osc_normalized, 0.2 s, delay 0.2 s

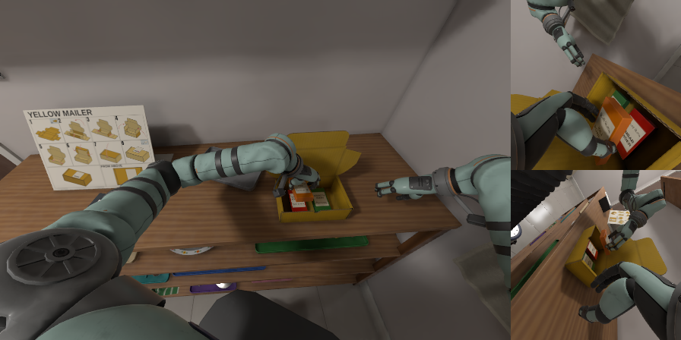R 537 -177 979, 34 6 -94, -12 99 2, 35, tips 13 16 104, 17 63 106, 3 63 105. L 483 60 966, 21 12 -97, -49 87 1, 45, tips 13 -8 105, 18 -67 106, 3 -65 105. Base. Head 24 43. Camera 109 34 1421, 61 30 -73, 41 -91 -3

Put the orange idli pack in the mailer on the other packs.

[0.000, 0.000, 0.000, 0.000, 0.000, 0.000, 0.13, 0.000, 0.000, 0.000, 0.000, 0.000, 0.000, 0.000, 0.000, 0.000, 0.007, -0.019, -0.140, 0.006, -0.002, -0.008, 0.25, 0.000, 0.000, 0.000, 0.000, 0.000, 0.000, 0.000, 0.000, 0.000, 0.000, 0.000, 0.000, 0.000, 0.000]
